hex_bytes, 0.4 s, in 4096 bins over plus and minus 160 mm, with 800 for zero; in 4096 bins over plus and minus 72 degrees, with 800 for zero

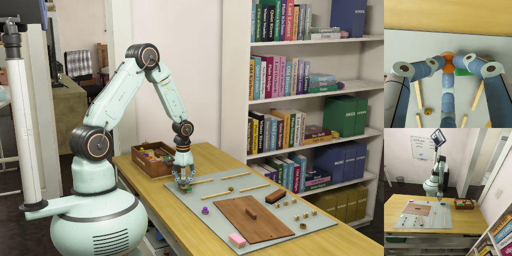R -41 710 1600, 0 100 1, -1 -1 100, 14, tips 0 -13 146, 13 8 147, -13 8 146. Base. Camera 1586, 0 28 96, 100 1 0

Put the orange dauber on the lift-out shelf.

A1DC086F97EE802793FEF80081D7E67D87E47E68247F07EB800800800
